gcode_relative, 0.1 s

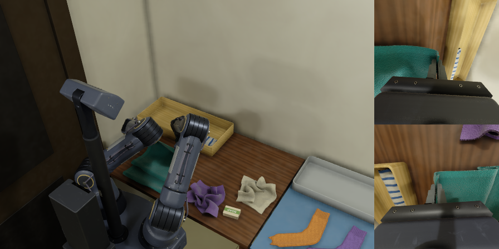R 490 8 79, 19 0 -98, -98 0 -19, 4. L 485 219 95, 64 0 -77, 77 0 64, 3. Base. Camera -607 -828 1376, 62 47 -63, 57 -82 -5

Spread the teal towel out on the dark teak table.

T1 G91 G1 X6.6 Y0.2 Z-5.5 A0.0 B0.2 C0.0 S1.8
T2 G91 G1 X6.2 Y0.5 Z-6.1 A0.0 B-0.6 C0.1 S0.0
